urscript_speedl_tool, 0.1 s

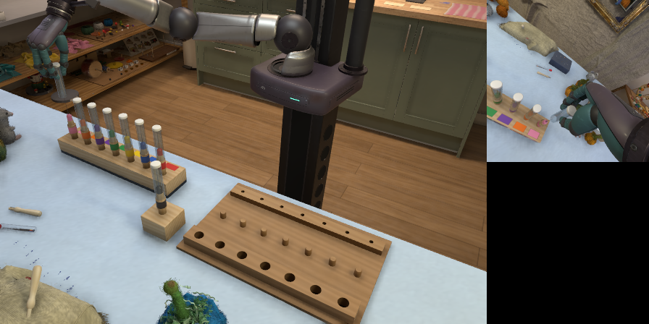R -476 421 972, 0 100 -2, -51 -2 -86, 12, tips 15 31 124, 25 57 126, 6 58 125, -10 43 56, -22 42 51. Base. Camera 666, 1 58 81, 100 -1 0

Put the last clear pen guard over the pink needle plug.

speedl(in_tool([-0.011, -0.007, 0.108, -0.01, 0.07, 0.00]), a=5)
rq_move(254)
set_thumb([0.000, 0.000, 0.000])
set_index([0.000, 0.000, 0.000])
set_middle([0.000, 0.000, 0.000])
set_ring([0.000, 0.000, 0.000])
set_little([0.000, 0.000, 0.000])
set_base([0.000, 0.000, 0.00])
